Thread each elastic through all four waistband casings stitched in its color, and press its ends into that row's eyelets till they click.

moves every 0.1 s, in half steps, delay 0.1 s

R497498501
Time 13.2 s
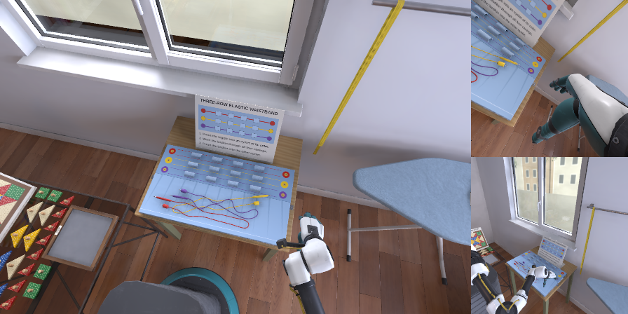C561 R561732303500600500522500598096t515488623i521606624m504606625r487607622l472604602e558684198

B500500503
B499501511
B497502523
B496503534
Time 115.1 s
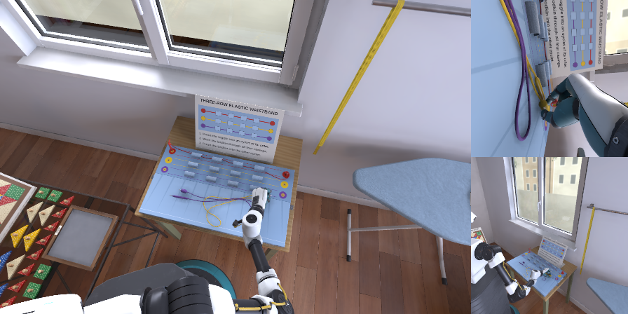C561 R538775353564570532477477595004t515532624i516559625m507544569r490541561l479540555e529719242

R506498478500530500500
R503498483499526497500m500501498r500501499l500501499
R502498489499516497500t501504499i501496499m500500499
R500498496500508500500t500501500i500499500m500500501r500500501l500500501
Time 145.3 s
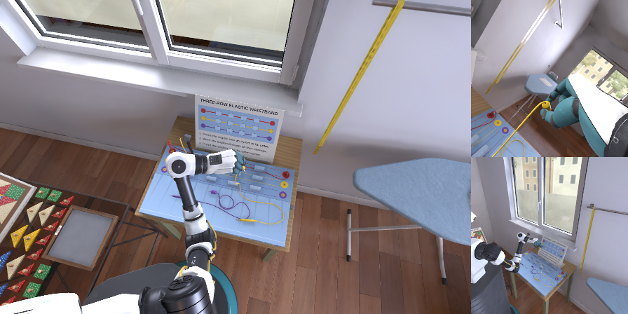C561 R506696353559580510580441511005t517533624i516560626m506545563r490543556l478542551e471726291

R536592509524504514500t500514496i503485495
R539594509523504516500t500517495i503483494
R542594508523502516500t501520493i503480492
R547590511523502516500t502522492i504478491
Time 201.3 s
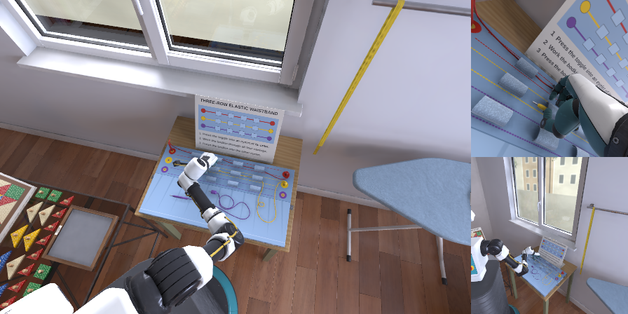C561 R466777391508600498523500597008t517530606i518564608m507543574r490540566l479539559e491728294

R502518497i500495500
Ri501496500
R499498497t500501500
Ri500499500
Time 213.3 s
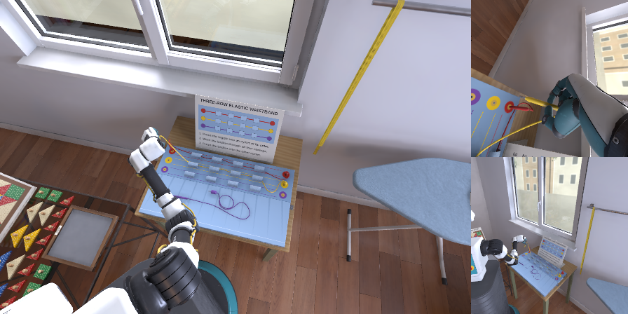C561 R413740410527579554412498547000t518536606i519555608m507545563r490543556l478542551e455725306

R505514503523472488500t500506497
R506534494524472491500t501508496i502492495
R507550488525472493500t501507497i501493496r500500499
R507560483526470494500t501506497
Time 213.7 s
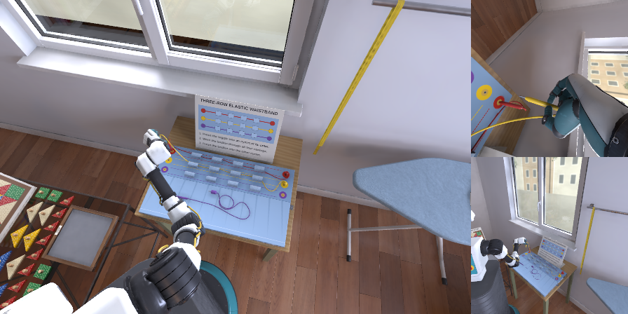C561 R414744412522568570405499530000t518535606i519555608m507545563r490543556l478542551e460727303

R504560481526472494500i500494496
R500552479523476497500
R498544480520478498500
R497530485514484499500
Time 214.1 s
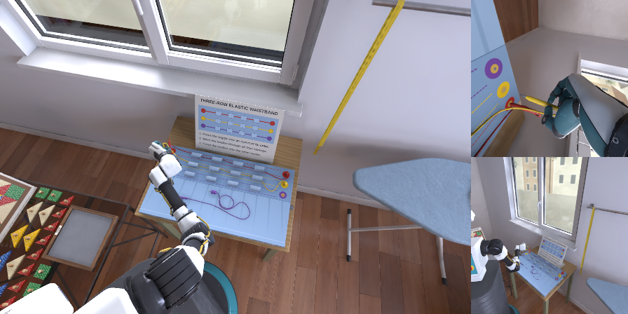C561 R414756409508554584401500510000t518535606i519555608m507545563r490543556l478542551e467731295

R498516487509492501500
R500506493504496500500
hold
hold
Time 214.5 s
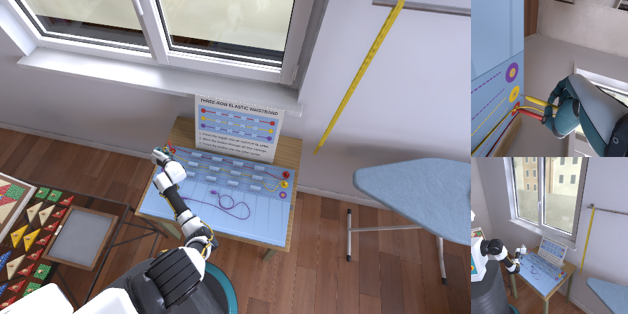C561 R413761407502547588400500502000t518535606i519555608m507545563r490543556l478542551e470732293

R499496497
R499494497498500499500
R497482501498502499500
R495462504496504500500
R492436507493508500500
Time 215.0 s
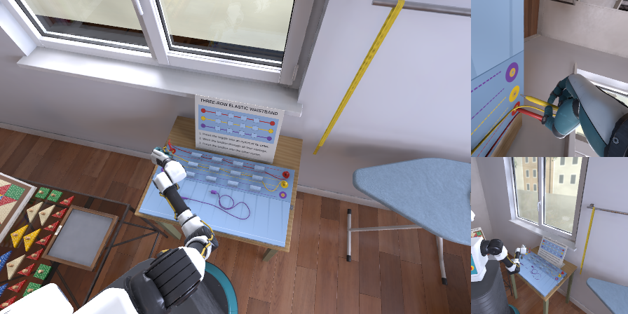C561 R413760407502547588400500503000t518535606i519555608m507545563r490543556l478542551e470732293

R490412513490510501500
R488396516487512502500
R489396515487514502500
R492418509491510499500
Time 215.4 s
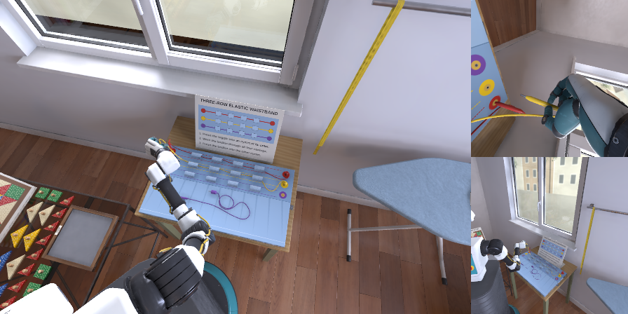C561 R412741410509555583401499511000t518535606i519555608m507545563r490543556l478542551e465729301

R496454502
R504508493505498499500
R511556485515490497500
R514588480518486497500t500506497i501493496
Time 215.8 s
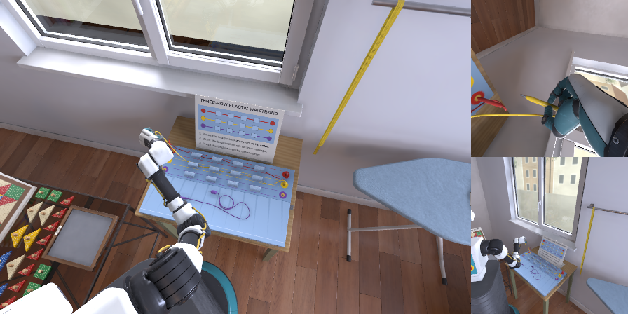C561 R411734411511556582401500513000t518535606i519555608m507545563r490543556l478542551e464728302

R512592479520486498500t500505498i501494497
R508586479515488497500
R506570482510492499500i501494496
R503546488
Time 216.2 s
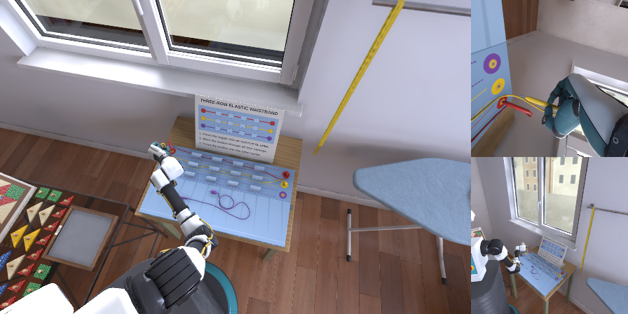C561 R413754407504545589400501504000t518535606i519555608m507545563r490543556l478542551e470732293

R500526493
R498508496
hold
hold
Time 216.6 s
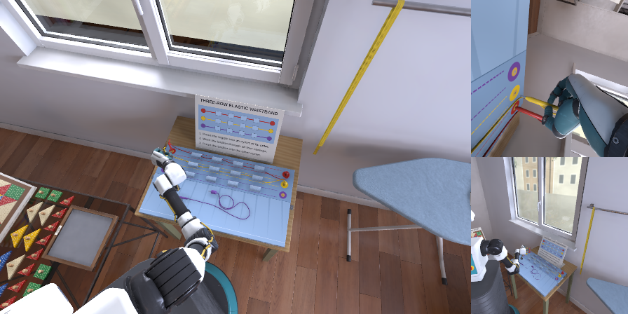C561 R414761406502543590400501502000t518535606i519555608m507545563r490543556l478542551e470733291

R499502497
R502506497501500503500
R502508497
R499506497
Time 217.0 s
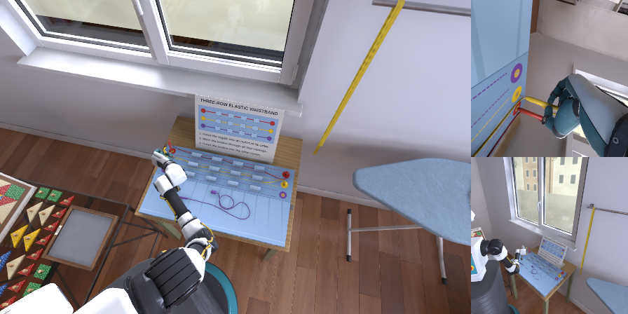C561 R414763406502543590400500502000t518535606i519555608m507545563r490543556l478542551e470733291

R498504499
R498502499
R499502497
R499502497
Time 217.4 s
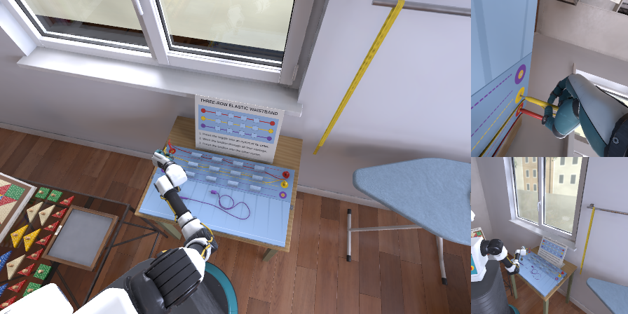C561 R414764406502543590400500502000t518535606i519555608m507545563r490543556l478542551e470733291

R499504497
R499504497
Rt501506497
Rt501508496i502492495
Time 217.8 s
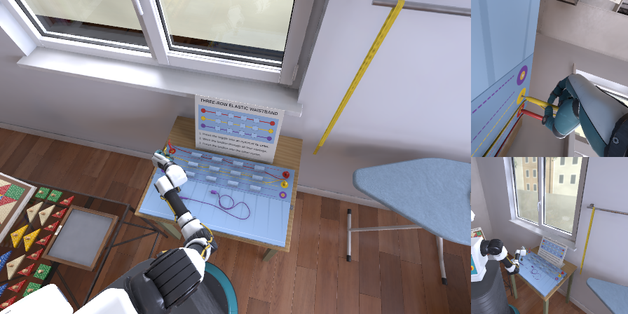C561 R414765406502543590400500502000t517535606i519555608m507545563r490543556l478542551e469733291

Rt502509496i502491494
Rt502510495i502489493
R501502498t502514493i502486491
R502506497t503519489i504482487
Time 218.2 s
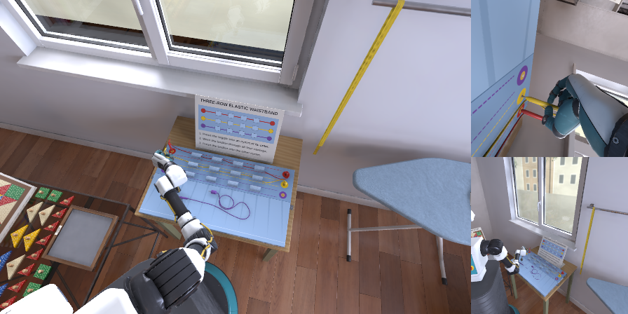C561 R413765406502543590400500502000t518535606i520555608m507545563r490543556l478542551e469733291

R504510498t503520488i503482486
R504514498t504520488i504480486
R501514498
R499516497
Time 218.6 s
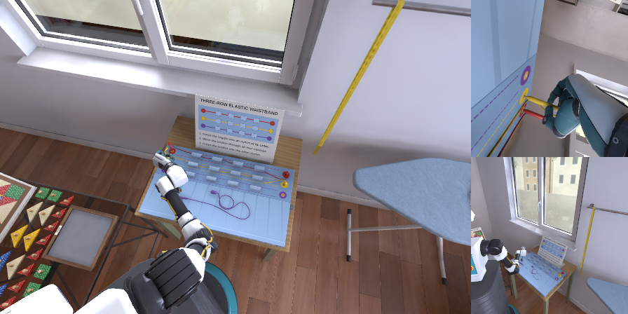C561 R414766406502542591400500502000t517536606i519555608m507545563r490543556l478542551e469733291

R500518496
R501520494
R500522496
hold
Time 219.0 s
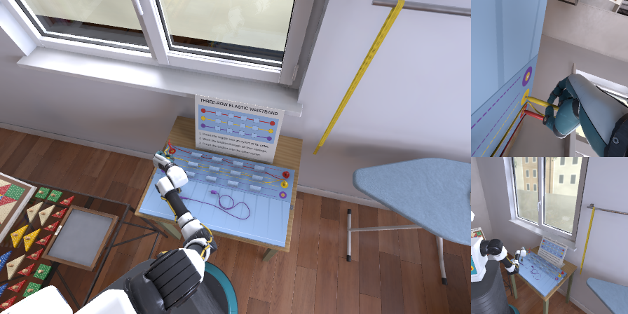C561 R414768406502542591400499502000t516536606i519555609m507545563r490543556l478542551e469733291

hold
R502506497
R502502497
R501500498
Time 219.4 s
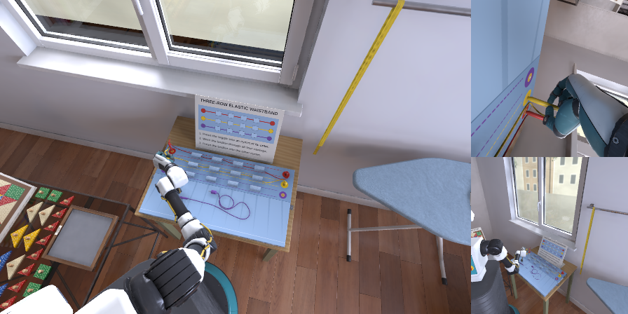C561 R414768406502543590400500502000t516536606i519555609m507545563r490543556l478542551e469733291

hold
hold
R499496497
R499494497t504515492i504485489
R499496497t501506498i501494497
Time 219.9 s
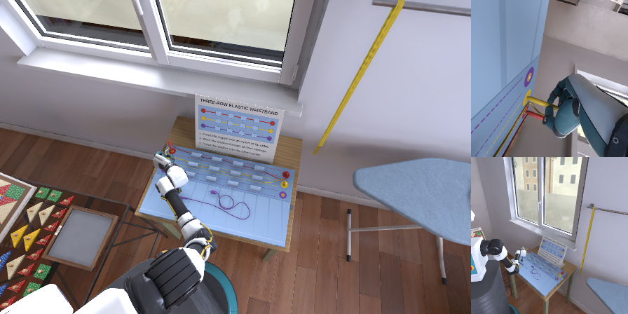C561 R414768406502543590400500502000t517536606i519554609m507545563r490543556l478542551e469733291

R499498497t499499500i500501500
R499500497t499497500i499503500
Rt500495500i500505500
Rt499487500i498516498m500499505r500498504l500499504
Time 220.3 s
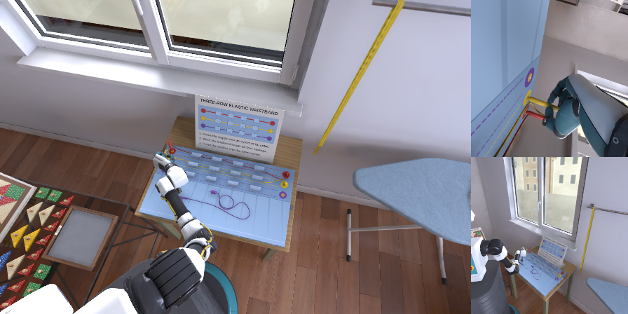C561 R414768406502543590400500502003t516533606i518557609m507545563r490543556l478542551e469733291

R498492499t501490501i499513499m500499506r500499504l500499503
R499486497t501495500i499508499m500500506r500498507l501498505
R500480496m499500506l500500503
R499480481m499500505r500500504l500501503
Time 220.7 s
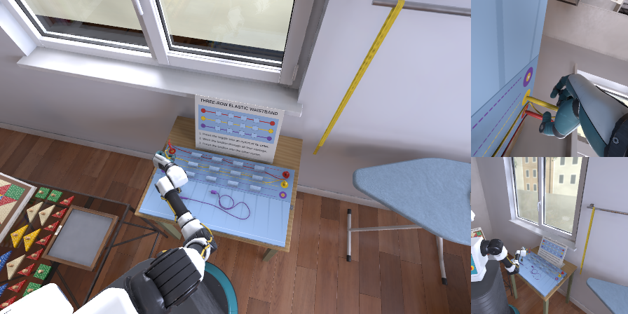C561 R414767406502543590400500502018t517524607i517570608m507544569r490541562l478540555e469733291

R498482467497502501500m500499504r500500502l500500502
R500482452493506500500r500500502
R501478445487510502500m500500501
R505480447482516503500r500500501l501500501
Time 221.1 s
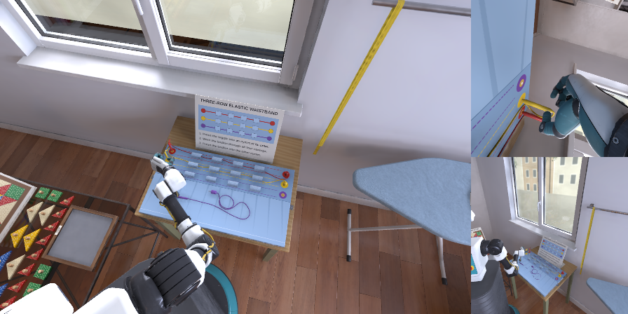C561 R414764398504546588400500505017t517524606i517570608m506543574r490540565l478540558e471735286

R508482454477520503500r500500501
R510484459476522502500
R508484463477520503500l500499501
R506488469482516503500
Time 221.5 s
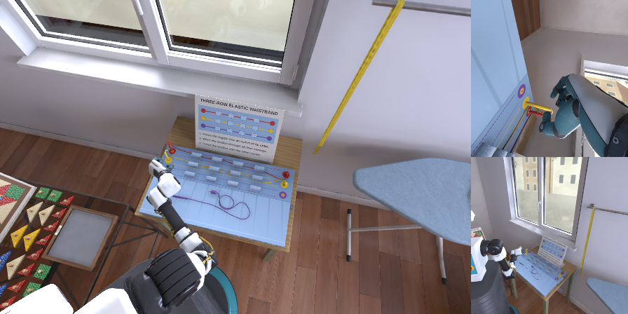C561 R416761388515561578402499519018t517524606i517570608m506544574r490540566l479540559e470736279

R504492477487512502500
R503494488
R500496496498502499500
R500496500
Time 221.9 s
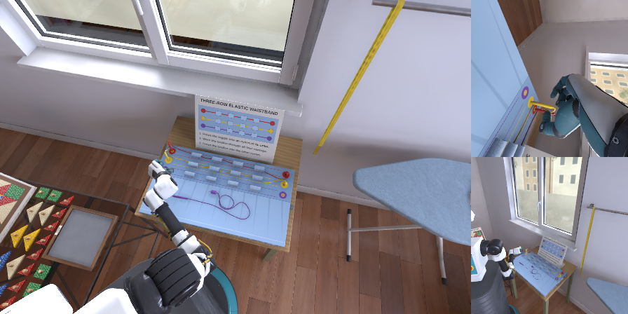C561 R418760384519567572404500526018t517524606i517570608m506544574r490540566l478539559e469737277

hold
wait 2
R497498498
hold
hold
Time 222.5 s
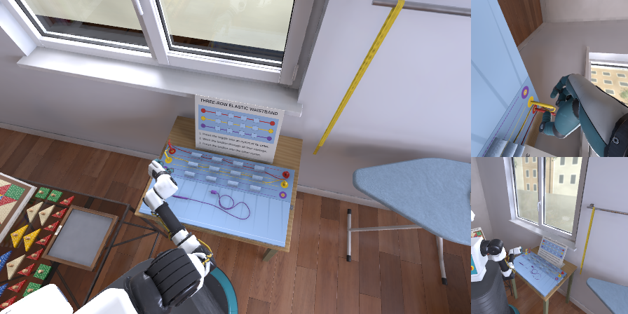C561 R417760384520567572404500526018t517524606i517570608m506544574r490540566l478539559e469737277

hold
B500500496
B500500484
B500500468
B500500453
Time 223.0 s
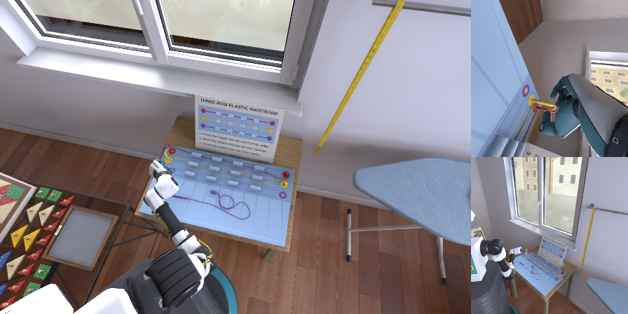C561 R422760385522567571404500530018t517524606i517570608m506544574r490540566l478539559e471737275

B500500442
B500500434
B500500433
R498496499 B500500437
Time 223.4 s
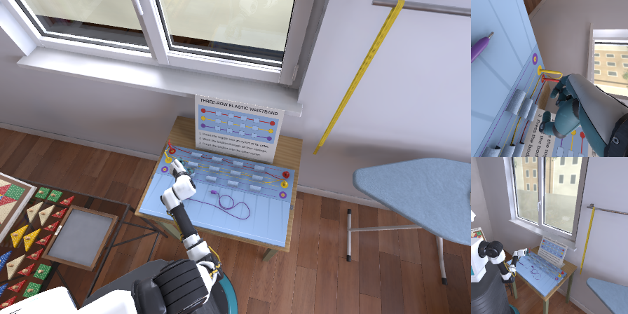C561 R447760385533567567410500544018t517524606i517570608m506544574r490540566l478539559e477737269

B500500445
B500500457
B500500472
hold
